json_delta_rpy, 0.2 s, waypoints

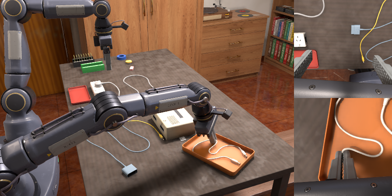R 759 -51 24, 35 7 -93, -60 -75 -28, 2. L 419 299 240, 0 0 -100, 0 -100 0, 110. Camera 353 -879 689, 17 86 -47, 98 -21 -4

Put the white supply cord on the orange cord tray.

{"right": {"position": {"x": 0.1, "y": 0.0, "z": -0.1}, "rotation": {"roll": 0.0, "pitch": -0.1, "yaw": 0.0}, "grip": 0.18}, "left": {"position": {"x": -0.2, "y": -0.7, "z": -0.2}, "rotation": {"roll": 0.0, "pitch": -0.1, "yaw": 0.0}}}
